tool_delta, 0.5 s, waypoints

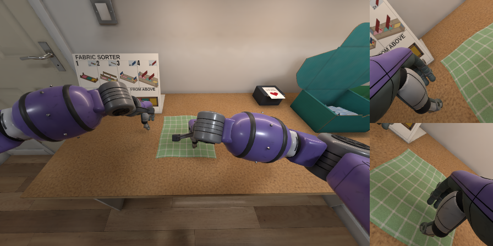R 35 416 305, -1 100 1, -7 -1 100, 38, tips 16 20 124, 21 73 125, 4 73 125, -13 73 122. L -151 377 367, 0 100 1, -7 1 -100, 37, tips 15 -21 124, 21 -73 125, 4 -73 125, -12 -73 122. Base. Head 0 46. Camera 462, 0 72 70, 100 0 0

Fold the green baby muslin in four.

R435552499500500506499t499501500 L551488534500500491501t500500500i500501500m500500500r500500500 B500500500 E500501
